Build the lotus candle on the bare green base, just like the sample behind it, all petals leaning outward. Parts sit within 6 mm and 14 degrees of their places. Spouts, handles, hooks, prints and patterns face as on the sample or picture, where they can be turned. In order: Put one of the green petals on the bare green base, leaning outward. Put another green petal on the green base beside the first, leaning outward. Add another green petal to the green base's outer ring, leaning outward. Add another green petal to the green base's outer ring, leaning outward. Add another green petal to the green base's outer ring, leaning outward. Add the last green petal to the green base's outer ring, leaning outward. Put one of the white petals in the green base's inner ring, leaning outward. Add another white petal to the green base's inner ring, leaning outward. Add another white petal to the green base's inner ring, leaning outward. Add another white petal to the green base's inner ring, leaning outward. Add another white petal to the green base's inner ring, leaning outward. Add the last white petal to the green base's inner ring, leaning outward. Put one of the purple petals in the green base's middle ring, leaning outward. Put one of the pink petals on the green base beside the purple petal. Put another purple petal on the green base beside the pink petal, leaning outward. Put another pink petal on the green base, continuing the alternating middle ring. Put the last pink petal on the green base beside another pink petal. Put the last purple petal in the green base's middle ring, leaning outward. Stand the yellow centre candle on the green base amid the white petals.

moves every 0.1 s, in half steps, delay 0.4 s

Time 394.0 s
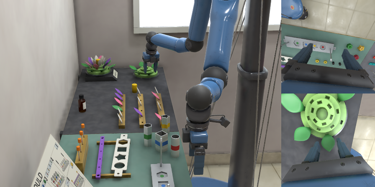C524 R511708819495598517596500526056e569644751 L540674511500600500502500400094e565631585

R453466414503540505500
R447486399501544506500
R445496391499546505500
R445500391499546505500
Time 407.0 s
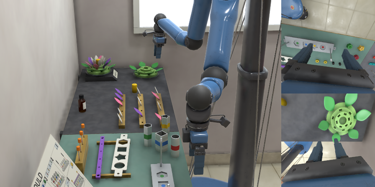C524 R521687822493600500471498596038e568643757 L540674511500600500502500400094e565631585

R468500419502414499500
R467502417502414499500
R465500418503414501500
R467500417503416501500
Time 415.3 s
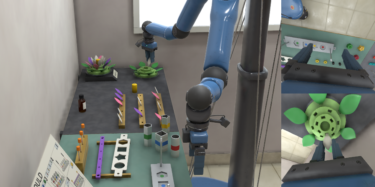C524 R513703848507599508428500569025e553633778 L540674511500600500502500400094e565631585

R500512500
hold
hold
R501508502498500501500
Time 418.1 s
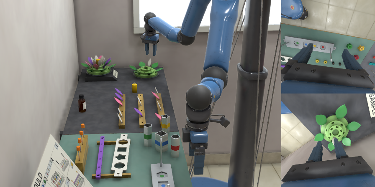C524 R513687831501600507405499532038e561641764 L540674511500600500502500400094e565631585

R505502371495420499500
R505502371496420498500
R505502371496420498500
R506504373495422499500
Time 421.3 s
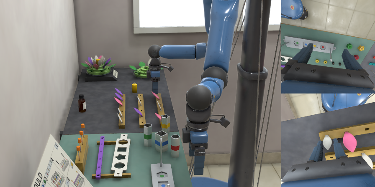C524 R516714749500600500504500400032e595644739 L540674511500600500502500400094e565631585

hold
R500500500500500500497
hold
hold
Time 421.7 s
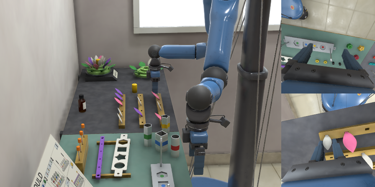C524 R516714749500600500504500400026e595644739 L540674511500600500502500400094e565631585

hold
R500484500
R500464500
R500440500500502500500
R501418502500506500500
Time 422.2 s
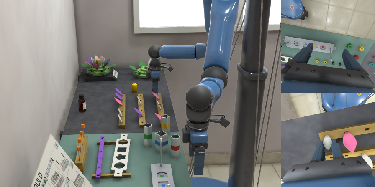C524 R516714749500600500504500400025e595644739 L540674511500600500502500400094e565631585

R500408512500516500500
R497412527500528500500
R489432560499536503500
R485456593499538503500
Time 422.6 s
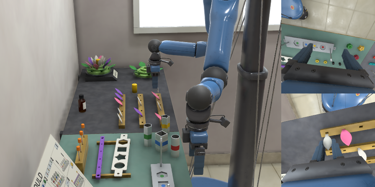C524 R516703749500600500502500400025e595644739 L540674511500600500502500400094e565631585

R484478614501540502500
R481494625503544501500
R482500630503544501500
R482500630504544502500
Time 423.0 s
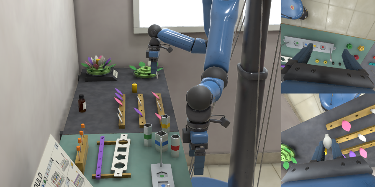C524 R515687758498600499480499402025e592645737 L540674511500600500502500400094e565631585

R482500630504544502500
R484500630503544501500
R484500630504544502500
R482500630504544502500
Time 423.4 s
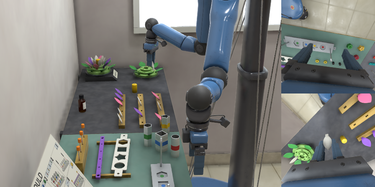C524 R511685785497600501450499413025e579646741 L540674511500600500502500400094e565631585

R482500630504544500500
R483502629504542500500
R483510624505542501500
R485524616505540501500
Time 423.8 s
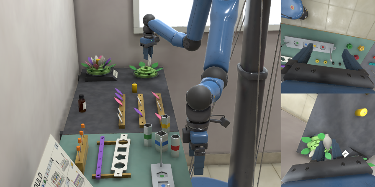C524 R507685813496600503424499435025e566644754 L540674511500600500502500400094e565631585

R488544586503528501500
R494558552503516501500
R496554525
R500540507
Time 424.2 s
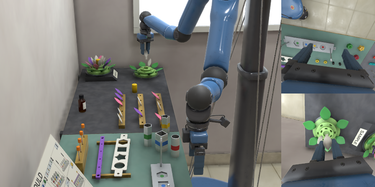C524 R503687840498600507408500462025e555637771 L540674511500600500502500400094e565631585

R499520498
R499506498
hold
hold
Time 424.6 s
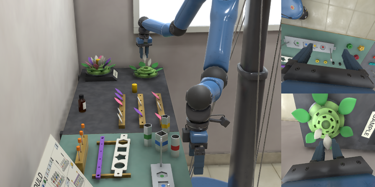C524 R502698851498600508404501472025e550631781 L540674511500600500502500400094e565631585

R501504502497502502500
R501508502493502504500
R499510503
R500510500
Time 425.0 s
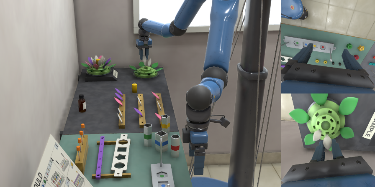C524 R502699850498600508404501472025e549630781 L540674511500600500502500400094e565631585

R501512497
R499514498
R500516500
R502516499
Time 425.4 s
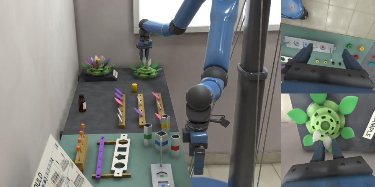C524 R502701851496600505404498473025e549629783 L540674511500600500502500400094e565631585

R500518500
R500520500
hold
hold
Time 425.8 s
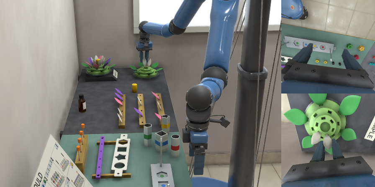C524 R502704851496600505404498473025e549629784 L540674511500600500502500400094e565631585

hold
R500508500
R501502502500500500505
hold
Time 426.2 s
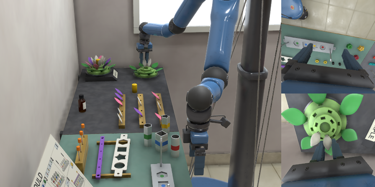C524 R502706851496600506404498473025e548628784 L540674511500600500502500400094e565631585

R499500503
hold
hold
hold
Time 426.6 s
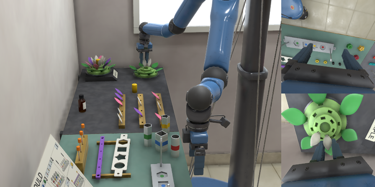C524 R502706851496600505404498472025e548629784 L540674511500600500502500400094e565631585

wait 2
R500482500
R500462500500500500508
R500440493500498500500
R499428479500492500500
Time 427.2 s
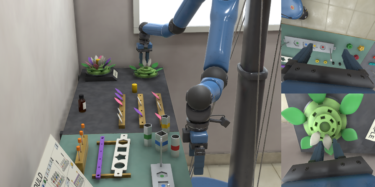C524 R502706851496600506404498473030e548628784 L540674511500600500502500400094e565631585

R496434451499484498500
R495452421499476498500
R493472397499472498500
R491490382498468497500
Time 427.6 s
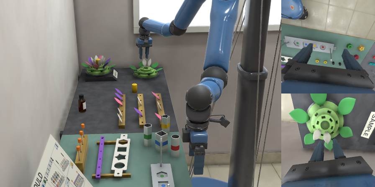C524 R502696850496600506404498471030e550630782 L540674511500600500502500400094e565631585

R492498377498468497500
R493502379497468499500
R492502377497468499500
R492502377499468498500
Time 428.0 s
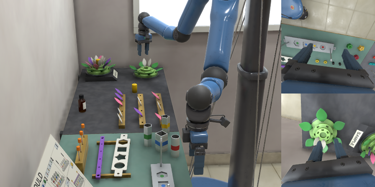C524 R500687832496600505411499454038e554637771 L540674511500600500502500400094e565631585

R490502378498468497500
R490502378496468498500
R492502377497468499500
R493502379499468498500
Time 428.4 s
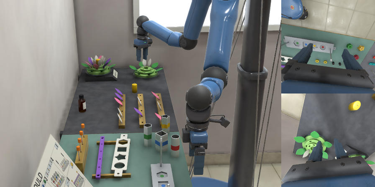C524 R498687805496600504425500434038e561643756 L540674511500600500502500400094e565631585

R491500380499468498500
R490500378499468498500
R492502377498468497500
R493502379498468497500
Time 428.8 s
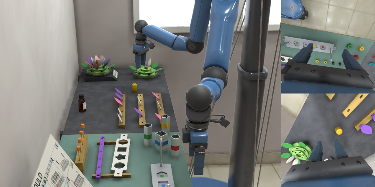C524 R496687778497600502443500418038e568645746 L540674511500600500502500400094e565631585

R491502380497468499500
R490504378497468499500
R491514382499468498500
R492526393499468498500
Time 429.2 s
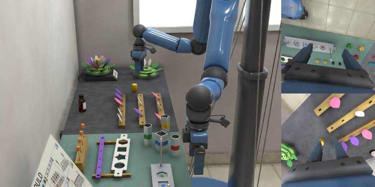C524 R495687751499600502464501407038e573645742 L540674511500600500502500400094e565631585

R494546420499472498500
R496562451499478498500
R498558478497488499500
R499544494498494501500
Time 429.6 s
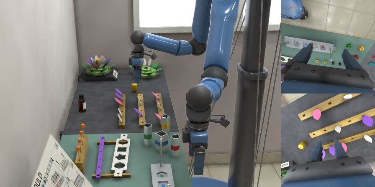C524 R493689726499600502488502401038e571645739 L540674511500600500502500400094e565631585

R500524500
hold
hold
hold
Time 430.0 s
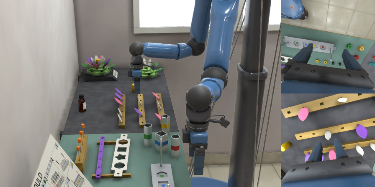C524 R492700716500600501501501400038e569645738 L540674511500600500502500400094e565631585

hold
hold
R498500501
hold
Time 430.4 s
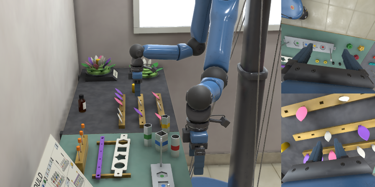C524 R492702716500600501502501400038e569645738 L540674511500600500502500400094e565631585

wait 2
R502514499
R502530499499498498500
R502540499497498499500
R500542500
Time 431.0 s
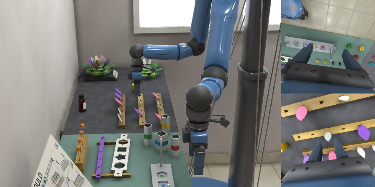C524 R492702716500600501502501400038e569645738 L540674511500600500502500400094e565631585

R500534500
R500520500
R500510500
hold
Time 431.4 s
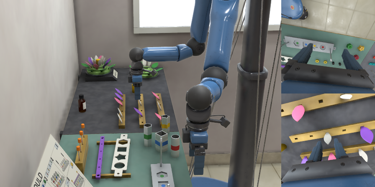C524 R492708716500600500503500400038e569645738 L540674511500600500502500400094e565631585

hold
R500498500500500500497
hold
hold
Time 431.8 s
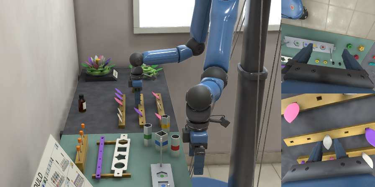C524 R492714716500600500503500400038e568645738 L540674511500600500502500400094e565631585

R500500500500500500496
hold
R500500500500500500497
hold
R502498499500500500497
hold
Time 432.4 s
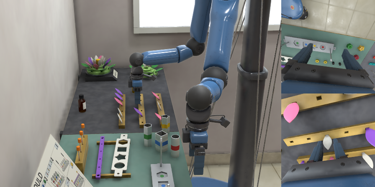C524 R492713716500600500503500400034e568645738 L540674511500600500502500400094e565631585

R501500502500500500497
hold
R500500500500500500497
hold
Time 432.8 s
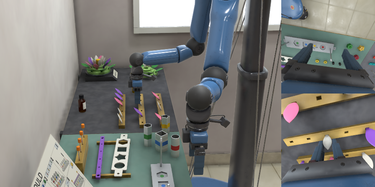C524 R492713716500600500503500400028e568645738 L540674511500600500502500400094e565631585

hold
hold
hold
R500486500
R500468500
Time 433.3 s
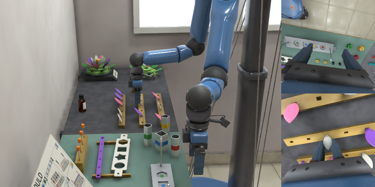C524 R492713716500600500503500400025e568645738 L540674511500600500502500400094e565631585

R500442500
R499420503
R500408512500502500500
R500410523500506500500
R502428555501506502500
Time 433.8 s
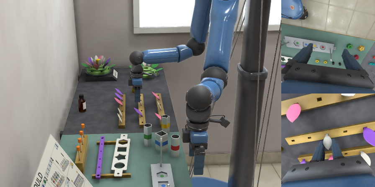C524 R492710716500600500503500400025e569645738 L540674511500600500502500400094e565631585

R501452588501506502500
R502476613500508500500
R503492623501508502500
R503500626501506502500
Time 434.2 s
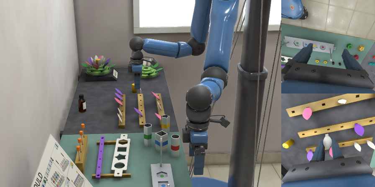C524 R492691718500600500501500400025e569645738 L540674511500600500502500400094e565631585

R503500626501506502500
R501500627501508502500
R501502627502508503500
R504502628504508502500
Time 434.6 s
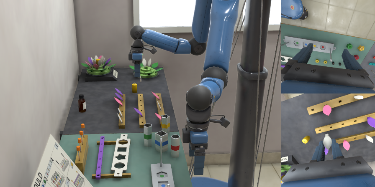C524 R492684741498600500496500400025e571645741 L540674511500600500502500400094e565631585

R504500628503508501500
R502500629501506502500
R501500627502506503500
R503500626502508503500
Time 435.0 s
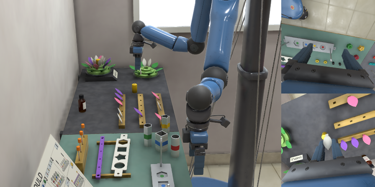C524 R493684768496600499490499400025e569645744 L540674511500600500502500400094e565631585

R503500626501508502500
R504500628503508501500
R502502629503508501500
R502514625501506502500
